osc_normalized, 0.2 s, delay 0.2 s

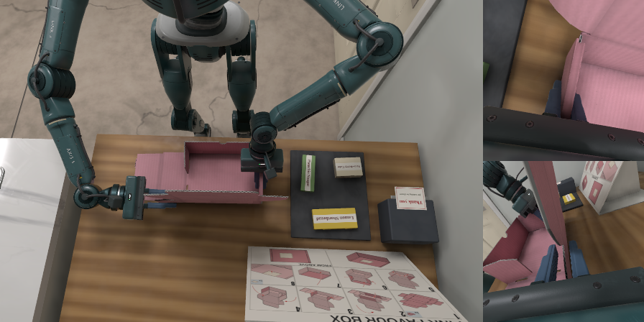R 556 -29 77, -5 97 -25, 100 3 -9, 20. L 488 209 24, 44 1 -90, 2 -100 0, 9. Base. Camera 724 186 920, -32 -4 -95, -5 100 -3

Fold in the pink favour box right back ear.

[-0.001, 0.006, -0.002, -0.005, -0.002, -0.005, 0.64, 0.000, 0.000, 0.000, 0.000, 0.000, 0.000, 0.86, 0.000, 0.000, 0.000]
